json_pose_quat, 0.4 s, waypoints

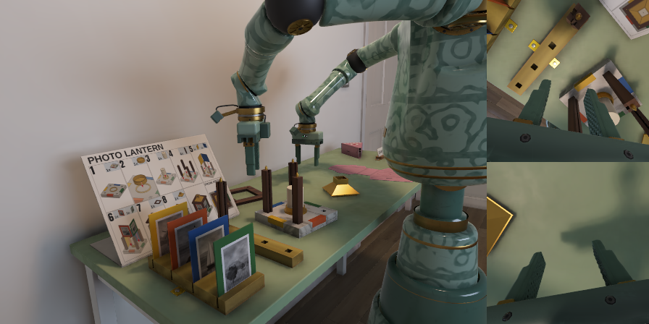R 401 -325 86, 1 1 -100, 97 -23 0, 62. L 461 180 189, 0 -1 -100, 11 -99 1, 44. Base. Camera 210 947 394, 33 -92 -23, -94 -33 -5
{"right": {"position": [0.401, -0.325, 0.086], "rotation": [0.002, -0.786, -0.619, -0.005], "gripper": 0.062}, "left": {"position": [0.461, 0.180, 0.189], "rotation": [0.004, 0.999, 0.054, -0.001], "gripper": 0.044}, "base": [0.000, 0.000, 0.000]}

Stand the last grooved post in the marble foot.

{"right": {"position": [0.400, -0.326, 0.086], "rotation": [0.006, -0.786, -0.618, -0.002]}, "left": {"position": [0.460, 0.179, 0.190]}, "base": [0.026, 0.054, -0.064]}
